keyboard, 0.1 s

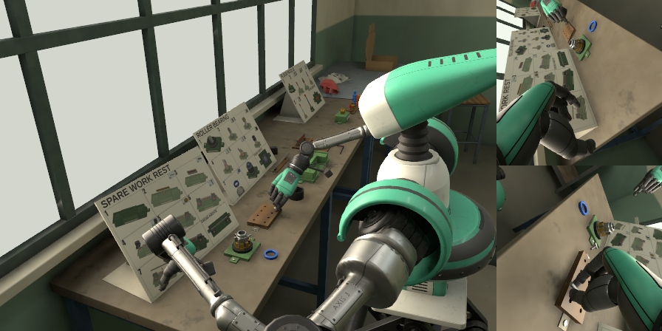R 79 749 1260, -38 91 16, -40 0 -92, 0, tips 15 36 124, 16 54 126, 6 44 68, -10 41 60, -22 40 55. L -196 635 773, -40 91 12, -41 -6 -91, 39, tips 15 -10 125, 15 -83 126, 6 -44 74, -10 -40 66, -22 -39 59. Base. Camera 782, -1 42 91, 100 3 0

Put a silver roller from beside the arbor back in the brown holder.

L> x1
